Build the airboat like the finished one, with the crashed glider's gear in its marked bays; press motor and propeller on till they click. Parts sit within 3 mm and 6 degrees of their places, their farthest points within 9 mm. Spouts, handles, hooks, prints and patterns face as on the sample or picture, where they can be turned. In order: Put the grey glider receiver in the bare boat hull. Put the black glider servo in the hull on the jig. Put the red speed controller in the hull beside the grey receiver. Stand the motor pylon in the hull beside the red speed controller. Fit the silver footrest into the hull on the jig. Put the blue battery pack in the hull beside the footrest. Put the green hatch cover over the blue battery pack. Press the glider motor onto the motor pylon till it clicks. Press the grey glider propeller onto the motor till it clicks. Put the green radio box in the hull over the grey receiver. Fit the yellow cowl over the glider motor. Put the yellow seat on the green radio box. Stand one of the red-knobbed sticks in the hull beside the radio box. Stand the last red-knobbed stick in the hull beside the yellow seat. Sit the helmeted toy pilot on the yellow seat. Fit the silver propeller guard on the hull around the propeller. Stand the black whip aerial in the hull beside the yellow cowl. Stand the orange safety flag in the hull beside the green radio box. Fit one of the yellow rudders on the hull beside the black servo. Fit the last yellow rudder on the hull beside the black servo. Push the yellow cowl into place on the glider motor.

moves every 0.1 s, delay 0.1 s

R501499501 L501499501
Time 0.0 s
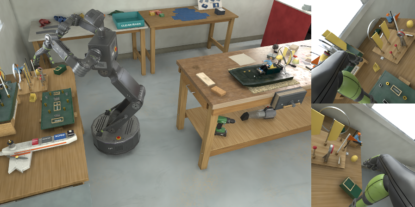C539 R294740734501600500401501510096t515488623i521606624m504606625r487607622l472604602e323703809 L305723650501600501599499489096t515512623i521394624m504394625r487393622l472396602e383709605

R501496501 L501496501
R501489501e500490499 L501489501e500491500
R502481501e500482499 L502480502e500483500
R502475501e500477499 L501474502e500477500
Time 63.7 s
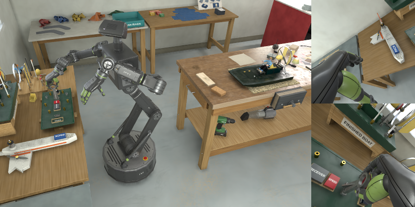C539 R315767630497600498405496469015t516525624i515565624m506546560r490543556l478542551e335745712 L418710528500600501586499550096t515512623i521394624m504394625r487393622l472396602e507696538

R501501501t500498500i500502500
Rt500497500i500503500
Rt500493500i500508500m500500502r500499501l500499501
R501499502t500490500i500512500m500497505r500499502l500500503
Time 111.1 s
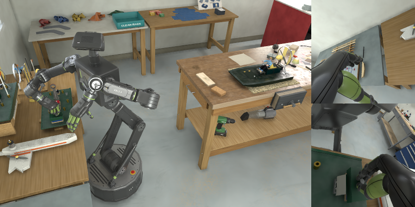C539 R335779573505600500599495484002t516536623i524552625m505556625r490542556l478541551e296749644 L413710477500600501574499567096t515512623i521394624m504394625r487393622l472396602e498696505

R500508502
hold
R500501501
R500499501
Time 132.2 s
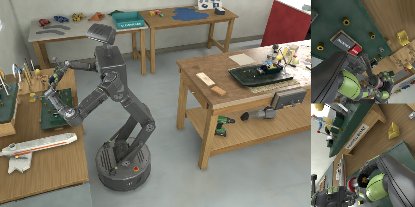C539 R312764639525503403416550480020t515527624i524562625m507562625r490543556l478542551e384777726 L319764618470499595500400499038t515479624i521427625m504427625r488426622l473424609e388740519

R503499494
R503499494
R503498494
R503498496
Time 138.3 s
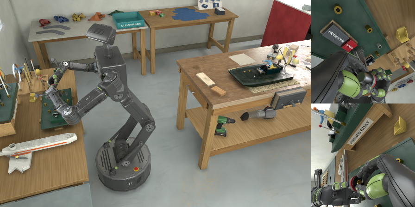C539 R313764636532501405418551473013t515532625i524561625m506560625r490540566l478539560e381777724 L317765626467496594499400495027t515474625i521432625m504433625r488432622l472430609e383741523

L502499499
R502499498 Lt500499499
L502499500
R503499497 L501499501
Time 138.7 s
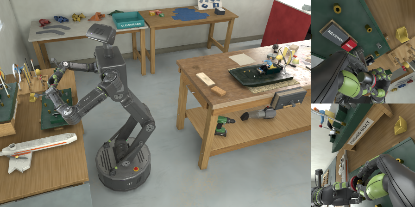C539 R313764636532500405418551473013t515533624i524561625m506561625r490540566l478539560e381778724 L317765626467496594499400495027t515474624i521432625m504433625r488432622l472430609e383741523

R503499496 L501499503
R504499495t500500501 L501499503
R505499494 L501498504t500501500
R506499492m500501501 L501498506t500495499i500503499m500501500r500506500l500506500
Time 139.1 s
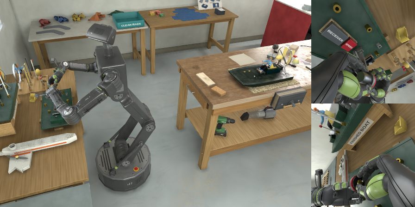C539 R313764636531500405418551473013t515533624i524561625m506560625r490540566l478539560e381778724 L317765626467496594499400495027t515475624i521433625m504433625r488432622l472430609e383741524

Lt501489498i500506499m500502500
R506499491 L501498507t502482496i500509498m500504499
Ri499499500 Lt502480495i500509498m500505499
Rm500502502 Lt502482496m500504499
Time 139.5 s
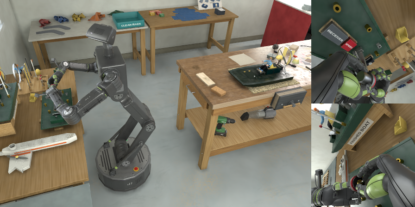C539 R313764636531501405418551473013t515533625i524561625m506560624r490540566l478539560e381778724 L317765626467496594499400495023t515473624i521436625m504434625r488438622l472436609e383741524

Ri500499500 Lt501486496i500506498m500503499l500501500
Rt501500500 Lt501492498i500503499m500502499
R507499490m501502503 L501498508t500495499i500501500m500501500
R508499489 L500498509t500496500
L500498510t500496500
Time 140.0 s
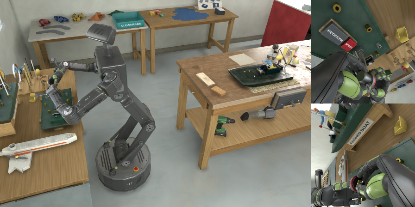C539 R313764636531501405418551474013t515532625i524561625m506560625r490540566l478539560e381778724 L317765626466496594499400495023t515473623i521436625m504434625r488438622l472437609e383741524

R509499488500499500500m501503503 Lt500497500
Lt500498500i500499500m500500501
hold
Rm500504503
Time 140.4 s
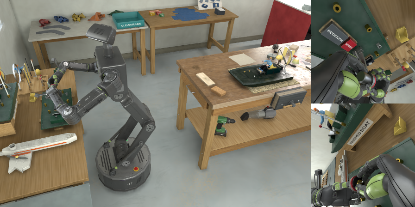C539 R313764636531501405418551474013t516533624i524561625m507560625r490540566l478539560e382778724 L316765626466496594499400495024t515474623i521436624m504434625r488438622l472437609e383741524

Lt501496500i500501500
L501497511t501492499i500502500m500501500
R509499486t500501500m500505504 L500497512
R510499485i499499500 L500497513
R511499485t499500500 L500496515m500501500
R511499484 L500496516
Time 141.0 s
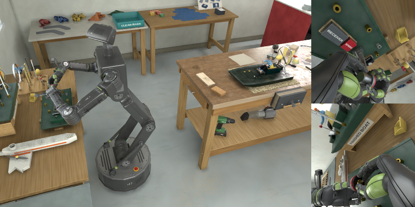C539 R313764636531501405418550474012t515533624i524561626m506560625r490540566l478539560e381778724 L316765626466496594499400495024t515473623i521436625m504434625r488438622l472437609e383741524

Ri500498500 Lt501492499i500503500
Lt501491499
Ri500498499m501505503 Lt501490498i500504499m500502500
hold
Rt499499501i500497499 L500497515t501491499i500503499
R509500487 L501497512t501489499i500504500
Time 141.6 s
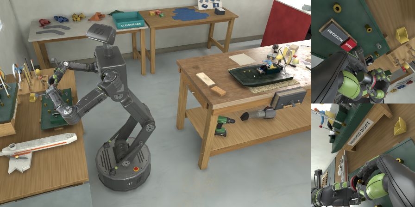C539 R313764636531502405418550474013t515534624i524562626m506561625r490540566l478539560e382777724 L316765626466497594499400496023t515473623i521436624m504434624r488438622l472437609e383741524

R507500490 L501497509t501485497i499506499m500503500
R505499492i499496499 L501498506
R504499495m501505503 L501498504t501489498i500504499m500503500
R502499498 L502499501t501493499i500503500m501502500
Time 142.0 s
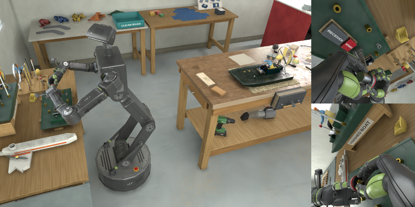C539 R313764636532501405418551473012t515533625i524561626m506560625r490540566l478539560e381777724 L316765626467496594499400496023t515473624i521436625m503433625r488438622l472437609e383741524

R501499500t499495501i499500499m501509503 L502499498t501496499i500502499m500501499
R500499501t500495500i499502499m501510502 L503500497t500499500i500501500m500501500
R500499501t500497499i500504500 Lt499501500i500499500m499499500r500498500l500498500
Rt501500499i501503501m500501499 L502499497t499503500i500496500m500496500r500496500l500496500
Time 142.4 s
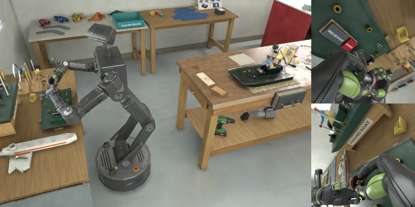C539 R313764637532501405418551473021t514529625i523561625m507569628r490540566l478539560e381777724 L317765626467496594499400495025t515474624i521435625m504434625r488438622l472437609e384741523

Ri501502501m499496498 Lt499503500i500495500m500495500r500495500l500495500
Rm499495498
Lt500501500i500497500m500498500r500494500l500494500
Rm500498499 Li500497500r500494500l500493500
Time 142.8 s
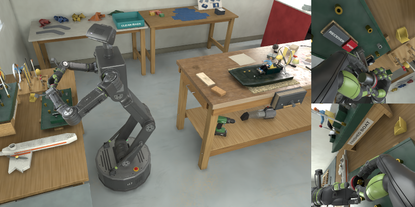C539 R313764637532501405418551473020t515529624i524564626m507565626r490540566l478539560e381777724 L317765625467496594499400495033t514477624i521431625m503429625r488433622l472431609e384741523

Lt501501500
R500499503t500494500i500507500m500506500 L502499497
R497499512 L505499488
R494496518502498501500i500505500 L509500478500501500500t500501500
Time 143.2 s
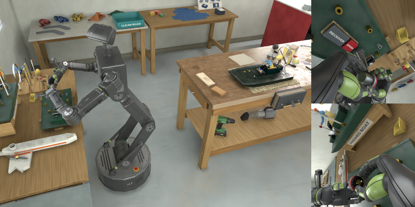C539 R312764638532501405418551473026t515527624i524567626m507568625r490540566l478539560e381777724 L317765624467496594499400495035t515478624i521428625m503428625r488427622l472425609e384741523

R490487513508493504500 L512500471498503500500
R488478500515487507500 L513498467495507499500
R489474481520483510500e441473487 L515493462491515498500
R492473467522480513500e436473472 L519489460487523497500
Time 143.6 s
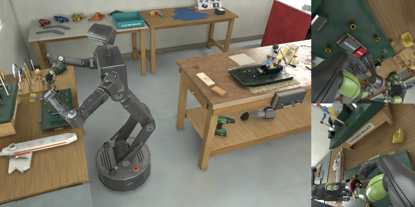C539 R308759641544517412419549469031t515524624i524570626m507571625r490540566l478539560e372770727 L322765612474501597498400501036t515479624i521428625m503428625r488427622l472425609e391740516

R495473458523478516500e436469462 L523485459484528499500
R497473455523478519500e441465455 L525482460482530501500
R499475454521478521500 L525481461481531503500
R501478453519477523500 L525482463481531504500
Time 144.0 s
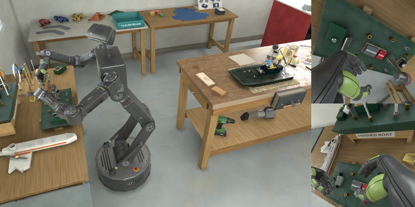C539 R306750624559555441419541458032t515524624i524570626m507571625r490540566l478539560e346758712 L333760595514525596503403525036t515479624i521428625m503428625r488427622l472425609e391731513

R502482452517478524500 L525483466482530506500
R502486453514479523500 L525483468483530508500
R502492461510483519500 L525483468484531511500
R502496470506488514500 L525483469485531512500e508478494
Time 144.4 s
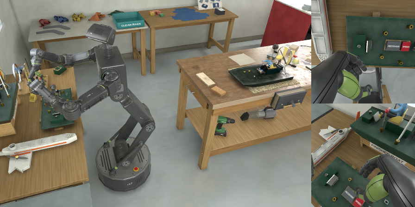C539 R306745604547586479425526439032t515524624i524570626m507571625r490540566l478539560e330741687 L346753577551553568532415542036t515479624i521428625m503428625r488427622l472425609e392718511

R502498484502494508500 L526483471486530514500
L527483472488530515500
L527483472490530516500
L527484472491530517500
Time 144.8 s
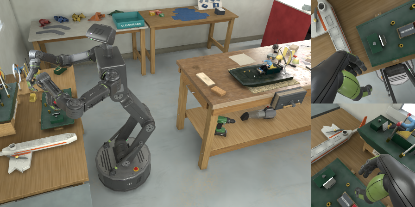C539 R306745600542589483427522435032t515524624i524570626m507571625r490540566l478539560e329739683 L356748564559572536563431536036t515479624i521428625m503428625r488427622l472425609e398713507

L528484471493530518500
L529485469496530519500
L530485468498530519500
L531485467500529519500
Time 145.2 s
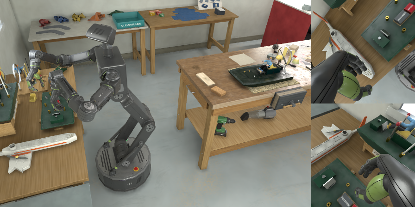C539 R306745600542589483427522435032t515524624i524570626m507571625r490540566l478539560e329740683 L367743550544589506589455507036t515479624i521428625m503428625r488427622l472425609e416711499

L532485465502529519500
L533485463504530518500
L533486463505529517500
L531487463506526516500
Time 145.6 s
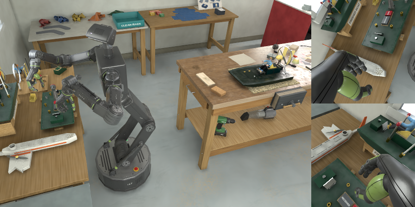C539 R306745600542589483427522435032t515524624i524570626m507571625r490540566l478539560e329740683 L379737534518598496592482466036t515479624i521428625m503428625r488427622l472425609e451714496

L525489469505521512500e547502516
L518491477504515509500e525504510
L510495488502509504500
L504498496501503501500
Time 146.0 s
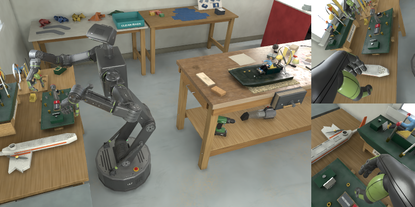C539 R306745600542589483427522435032t515524624i524570626m507571625r490540566l478539560e329740683 L388733522500600501581501441036t515479624i521428625m503428625r488427622l472425609e473715503

hold
hold
hold
hold
R501499502 L500499502
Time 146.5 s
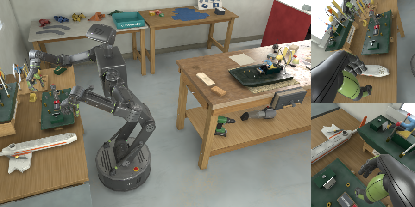C539 R306745600542589483427522435032t515524624i524570626m507571625r490540566l478539560e329740683 L388733522500600502580501440036t515479624i521428625m503428625r488427622l472425609e474715503

R500499503 L500499503
hold
hold
L501498502
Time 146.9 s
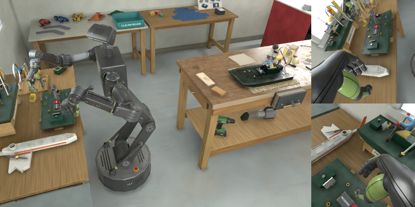C539 R306745600542589483427522435032t515524624i524570626m507571625r490540566l478539560e329740683 L388733522500600502580501440036t515479624i521428625m503428625r488427622l472425609e474715503

hold
B502501503
B507503514
R500500501 B515506529
B523510545
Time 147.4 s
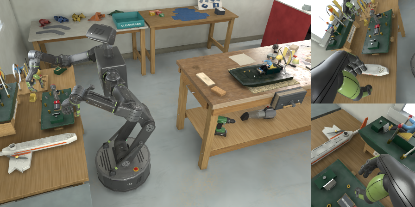C539 R306745596542589483429521433032t515524624i524570626m507571625r490540566l478539560e327740681 L390732520500600502582501442036t515479624i521428625m503428625r488427622l472425609e475715503

B529513557
B533515566
B535516570
B534517570
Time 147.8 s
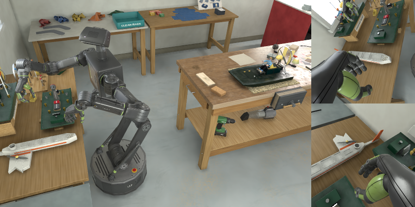C539 R303745564545589491441522422032t515524624i524570626m507571625r490540566l478539560e311740655 L399733504500600502591501458036t515479624i521428625m503428625r488427622l472425609e485715503

B532515564
B527513555
B521510543
B513506528
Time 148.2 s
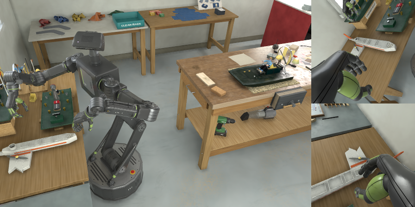C539 R308745529545589500458522412032t515524624i524570626m507571625r490540566l478539560e297740616 L414733489499600502597501476036t515479624i521428625m503428625r488427622l472425609e500715506

B506502512
hold
hold
hold
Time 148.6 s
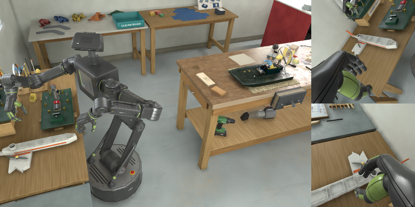C539 R309745527545589501459522411032t515524624i524570626m507571625r490540566l478539560e296740612 L416733489499600502598501478036t515479624i521428625m503428625r488427622l472425609e502715506

hold
hold
hold
hold
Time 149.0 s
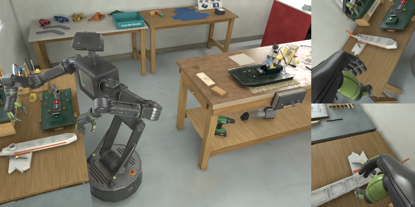C539 R309745526545589501459522411032t515524624i524570626m507571625r490540566l478539560e296740612 L416733488499600502598501478036t515479624i521428625m503428625r488427622l472425609e501715506

hold
hold
R498507495500498502500
R496516487500496504500
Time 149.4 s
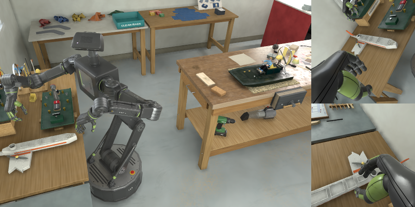C539 R309745526545589501460521411032t515524624i524570626m507571625r490540566l478539560e296740612 L416733489499600502598501478036t515479624i521428625m503428625r488427622l472425609e501715506

R494525477499494508500
R492531470498492511500
R491536465498490513500
R490538462497488514500
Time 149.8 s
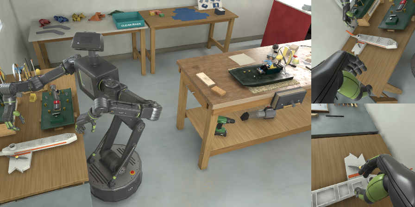C539 R305758515533594504467516407032t515524624i524570626m507571625r490540566l478539560e299741606 L416733488499600502598501478036t515479624i521428625m503428625r488427622l472425609e501715506

R489540461496488515500
R490542463495488515500
R492542469495489514500
R493539475495491512500
